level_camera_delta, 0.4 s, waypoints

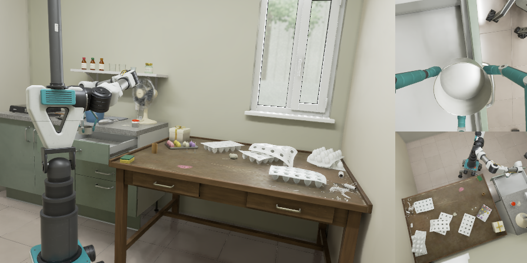R -741 375 1943, 0 100 0, -84 0 -55, 83, tips 0 -46 199, 43 25 199, -42 25 199. Base. Camera 509, 1 17 99, 100 -7 0

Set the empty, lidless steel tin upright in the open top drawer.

R571527572501506499485t500511499i484492498m514491498 B500500500
